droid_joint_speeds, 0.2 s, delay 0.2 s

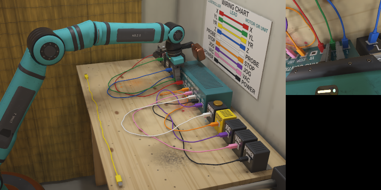R joints -18 28 70 -2 74 12, 920 271 889, 14 1 -99, -10 99 0, 16. Camera 517 -1138 1587, 15 87 -48, 99 -17 0

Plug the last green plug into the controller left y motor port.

[0.00, 0.00, -0.01, 0.00, 0.01, 0.00, 0.72]
